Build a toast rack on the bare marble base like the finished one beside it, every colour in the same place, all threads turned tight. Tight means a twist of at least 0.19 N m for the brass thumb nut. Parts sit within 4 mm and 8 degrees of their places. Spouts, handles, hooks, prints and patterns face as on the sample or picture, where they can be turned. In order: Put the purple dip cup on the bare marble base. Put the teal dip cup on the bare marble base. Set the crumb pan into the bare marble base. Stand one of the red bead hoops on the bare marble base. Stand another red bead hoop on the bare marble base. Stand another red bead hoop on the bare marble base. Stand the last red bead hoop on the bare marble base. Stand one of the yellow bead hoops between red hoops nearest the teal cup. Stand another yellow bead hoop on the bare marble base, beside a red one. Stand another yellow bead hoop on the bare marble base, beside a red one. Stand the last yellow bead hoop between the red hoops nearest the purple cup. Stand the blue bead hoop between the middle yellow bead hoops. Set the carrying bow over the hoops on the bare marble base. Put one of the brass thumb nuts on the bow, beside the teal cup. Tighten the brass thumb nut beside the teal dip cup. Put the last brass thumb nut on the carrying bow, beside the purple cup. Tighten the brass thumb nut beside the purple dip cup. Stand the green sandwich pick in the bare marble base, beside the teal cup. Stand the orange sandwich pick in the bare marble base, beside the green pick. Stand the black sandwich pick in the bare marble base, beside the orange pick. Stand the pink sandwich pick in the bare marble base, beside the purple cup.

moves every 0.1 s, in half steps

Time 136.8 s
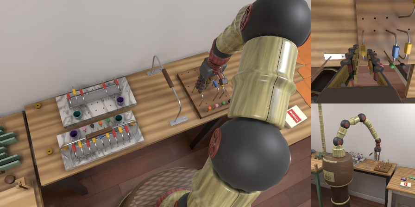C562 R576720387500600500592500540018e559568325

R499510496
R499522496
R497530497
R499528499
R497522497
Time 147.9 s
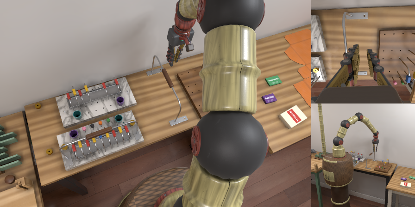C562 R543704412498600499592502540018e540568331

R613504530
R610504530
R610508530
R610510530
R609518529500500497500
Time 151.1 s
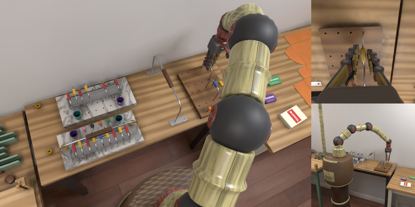C562 R591729427500600500592500540018e567597345

hold
hold
hold
hold
hold
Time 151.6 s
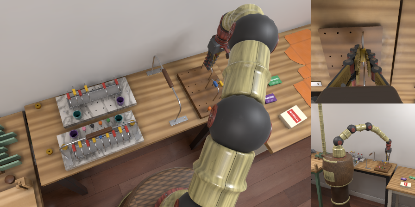C562 R591729427500600500592500540011e567597345

R497480497
R497462497
R497442497
R497430497
R493412495
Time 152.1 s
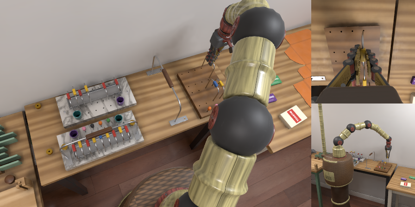C562 R591717427500600500592500540011e566590343

R488398495
R474392491500500500500
R458394486
R439404480
R422416476
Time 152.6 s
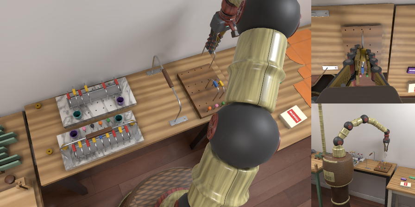C562 R581692424500600501592500540011e560573335

R409434474
R401450470
R396466467
R393476467
R390486467
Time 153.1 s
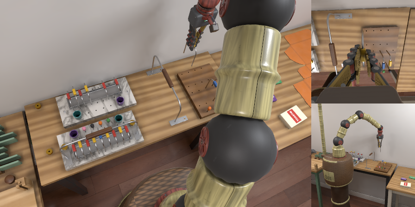C562 R555682416501600500592499540011e547561326

R390490467
R390492467
R390492467
R389492465
R390492467
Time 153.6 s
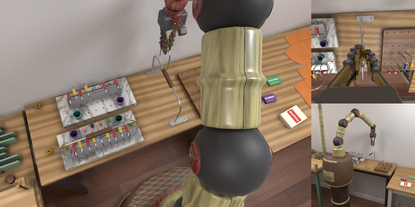C562 R526681408501600500592499540011e534555320

R391492466
R391494466
R391494466
R393492467
R393494467
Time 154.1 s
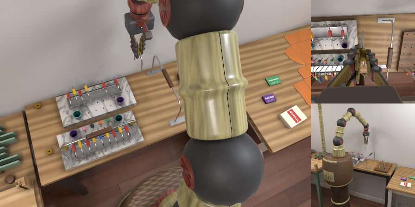C562 R498680400501600500592499540011e521553315

R393500467
R394510469
R397520469500502503500
R404538471
R411552472
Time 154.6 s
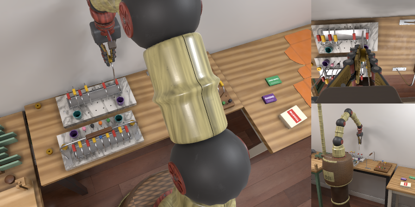C562 R471686392501600500592499539011e508556314

R428572476
R442586480
R460596485
R475598490501500501500
R489586494
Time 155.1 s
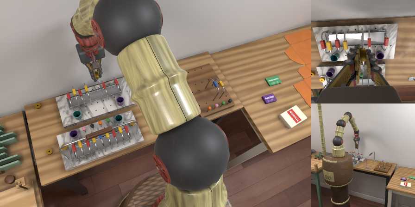C562 R458710388501600499592500539011e497568320

R497568497
R501546499
R503528497
R503514497
R504508499
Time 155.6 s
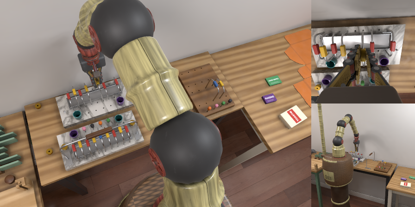C562 R457720388500600500592500539011e494575324

R503502500
hold
hold
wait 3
R504496499
R508498500
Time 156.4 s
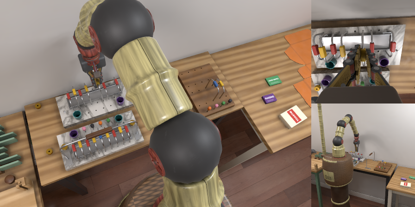C562 R458721388500600500592500539011e494576324

hold
hold
hold
R500496497
hold
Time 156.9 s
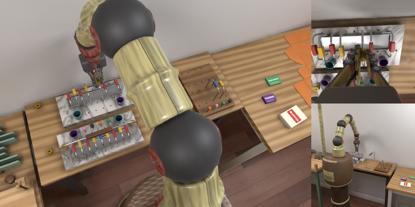C562 R458721388500600500592500539011e494576324

R500498497
R501500499
hold
hold
R503496497
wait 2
R501498499
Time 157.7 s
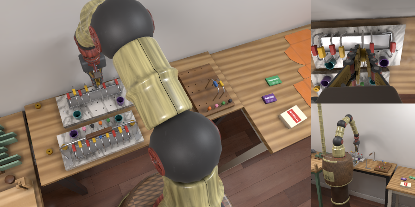C562 R458722388500600500592500539011e494576324

R500500497
R502502496
R503504497
R504506499
R504508499
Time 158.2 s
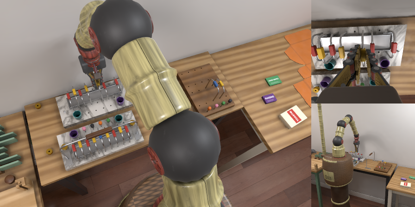C562 R458723388500600500592500539011e494577325

R504510499
R504510499500500503500
R504508499
R504506499500500503500
R503506497
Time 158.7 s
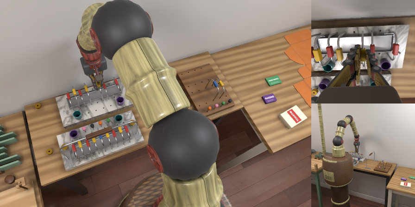C562 R458726388499600500592501539011e494579326

R503506497500500500510
R503504497500500500507
hold
hold
hold
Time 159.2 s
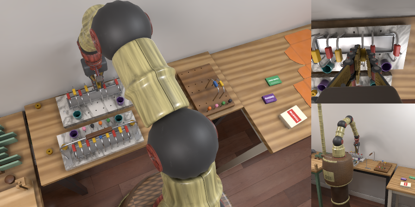C562 R458728388499600500592501539013e494580327

hold
hold
hold
R501480499
R504460499
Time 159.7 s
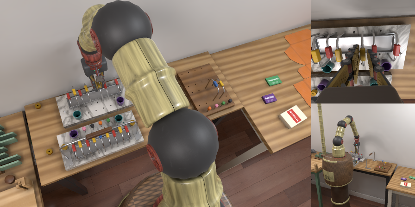C562 R458727388499600499592501539018e494580326

R511434501
R527418500
R551416503
R578426503
R597444507
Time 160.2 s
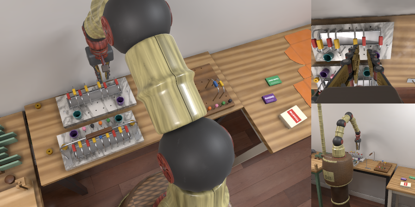C562 R467709388498600500592502539018e502567320

R607460509
R611476508
R611484508
R613490506
R613492506
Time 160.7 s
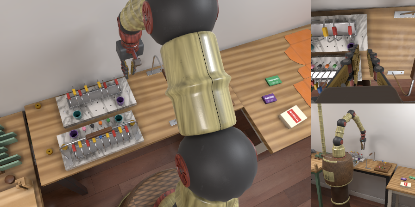C562 R495703391498600500592502539018e518560319

R614494505
R614496508500500497500
R614498508
R613498506
R613496506
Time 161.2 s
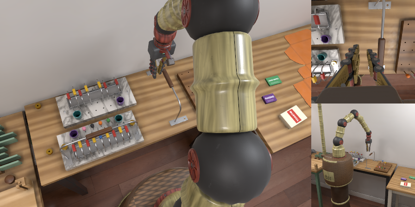C562 R524703393498600500592502539018e532559320

R613496506
R613496506
R613496506500498497500
R611496508
R610496506
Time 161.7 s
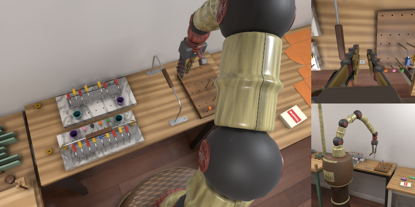C562 R554702395499600500592502540018e546560321

R610498506
R610498506
R610500503
R609504505
R609510505
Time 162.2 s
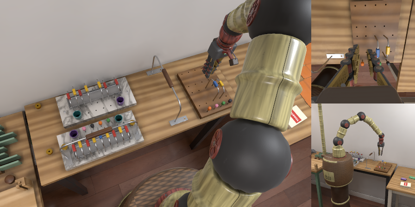C562 R583703398499600500592502540018e561564323

R604518506
R589530504
R566538502502500496500
R538538501
R513530499
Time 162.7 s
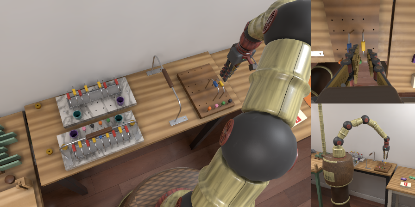C562 R604712399499600500592501540018e572573327

R500520497
R497510497
hold
Re508504515
hold
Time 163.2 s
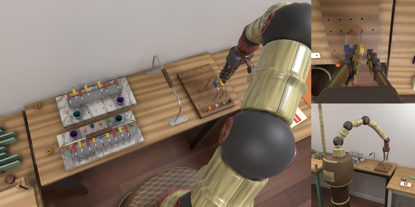C562 R604715399500600500592500540018e573575329

R497498497
R497500497
R496508496500498500500
R496520496
R496534496500498500500
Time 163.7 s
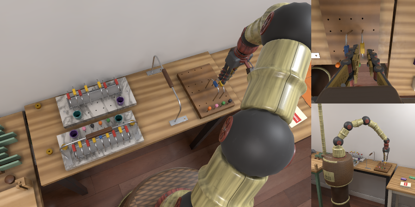C562 R604718399500600500591500541018e573576330

R497542497
R497540497
R499532499
R499520496
R499512496501500501482
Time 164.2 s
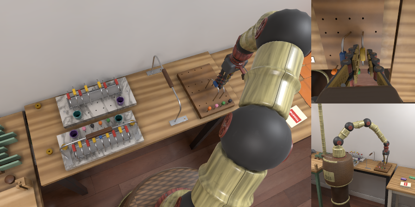C562 R603728399500600499591500541018e574583333

hold
R499500499
R499498499
hold
hold
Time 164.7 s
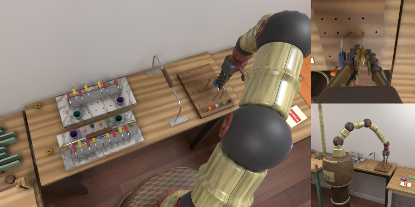C562 R603729399499600500591501541012e575583333

hold
hold
hold
hold
hold
R495494497
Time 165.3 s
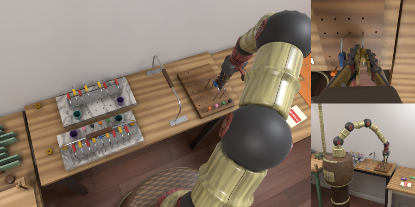C562 R604729399500600500591500541011e575583333

R493494495
R493496495500498500500
hold
hold
R496480496
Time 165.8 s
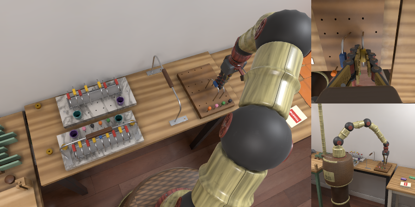C562 R603729399501600500591499541011e574583333

R496462496
R497442497
R497430497
R497414497
R500402497
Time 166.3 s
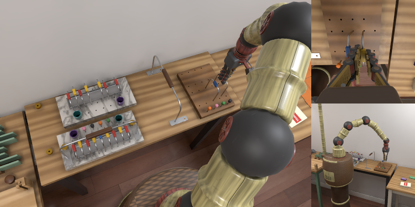C562 R602715399500600500591500542011e572574328

R499394499
R490392498
R463402498
R435416496
R410436495
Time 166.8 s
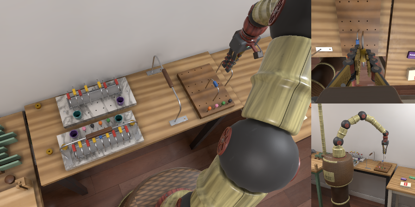C562 R596691399500600500591500542011e565559319

R398450494
R391466493
R390476494
R387486494
R387490494500502500500
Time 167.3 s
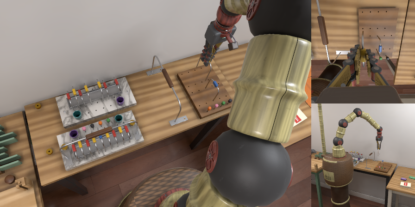C562 R569683398500600500591500542011e551552314

R386492492
R384492494
R384492494
R387490494
R387492494
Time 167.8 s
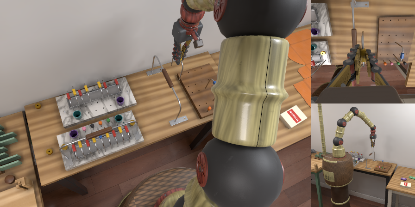C562 R539681396501600500591499541011e538549312

R387492494500502503500
R387492494
R387492494
R387496494
R387500494
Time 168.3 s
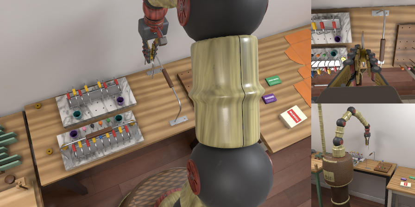C562 R510680395501600500592499540011e525550312

R389508492
R393520494
R400540493
R407554495
R422572494501502501500
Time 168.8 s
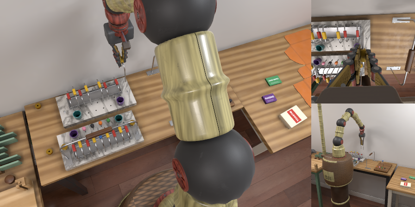C562 R482688394501600499592499540011e512556316

R438586497
R459598496
R475598499
R487586498
R497568497
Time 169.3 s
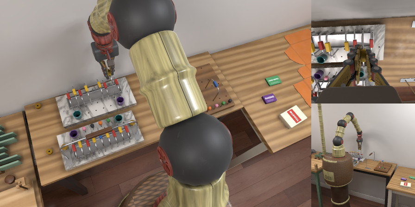C562 R470712393501600500592499539011e502570325

R503546497
R504528499
R504516499
R504510499
hold
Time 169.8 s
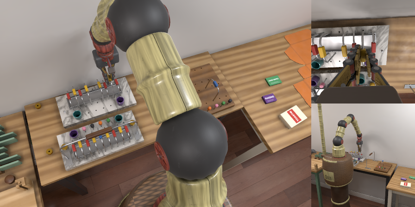C562 R470721393500600500592500539011e501575327

hold
hold
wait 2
R504496499
R507496499
hold
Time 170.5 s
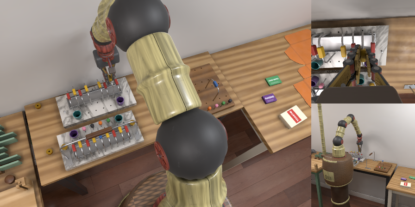C562 R471721393500600500592500539011e501575327

hold
hold
R500498500
hold
R500500500
R501502499
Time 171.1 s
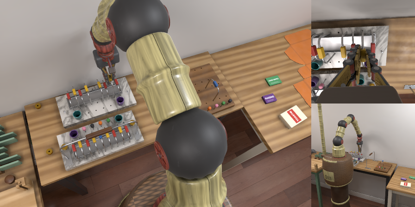C562 R470721394500600500592499539011e501576328

hold
hold
hold
hold
R503498497
R502500496
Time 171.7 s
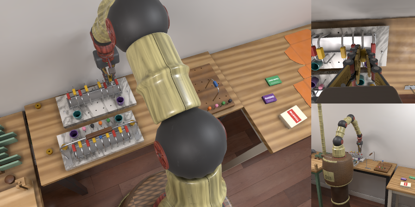C562 R470722394500600500592500539011e501576328

R500502497
R501504499
R503506500
R504508499
R504508499501500501500
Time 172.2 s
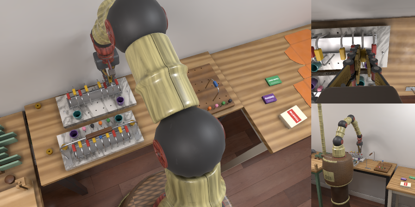C562 R470724394500600500592500539011e500578329

R503508497501500504500
R504506496
R506506497
R504508499
R503508497501500501510
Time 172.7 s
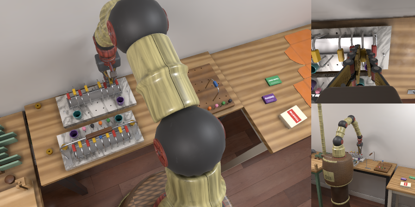C562 R471727393499600501592501539011e501579330

R501504499501500501507
hold
R503496497
hold
hold
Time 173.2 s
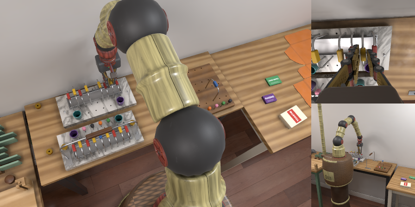C562 R471728393498600501592501539018e501579330

hold
hold
R501494499
R501482499
R504462499
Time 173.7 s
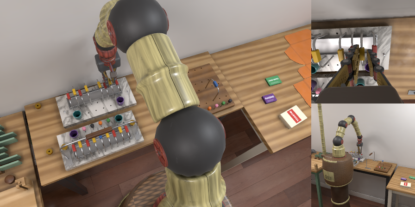C562 R471726393498600501592501539018e501579329

R513436499
R526418499
R551416500
R577428499
R596448503
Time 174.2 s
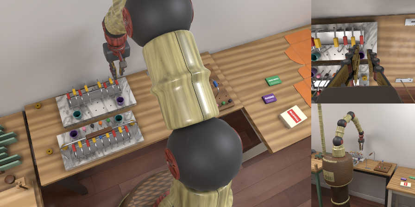C562 R482708393498600502592501539018e509566323

R606464502499500499500
R610478500
R612484499
R613492501499500499500
R615496499
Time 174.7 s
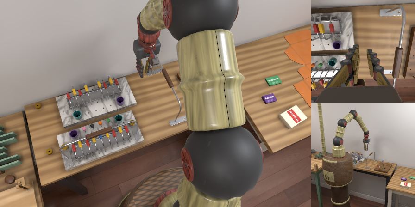C562 R511704394498600501592502539018e524560321

R613500498
R612500499500498497500
R612502499
R612500499
R612500499
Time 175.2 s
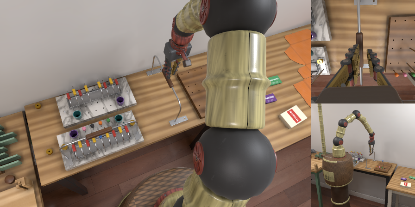C562 R540705395498600501592501540018e538560322

R612500499
R611500498
R611500498500500497500
R609502499
R609504499
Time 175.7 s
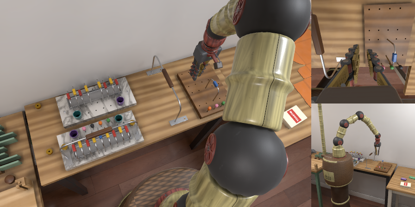C562 R569706395499600500592501540018e553562322

R609508499
R606512499500500497500
R592520498
R574524498
R544526498
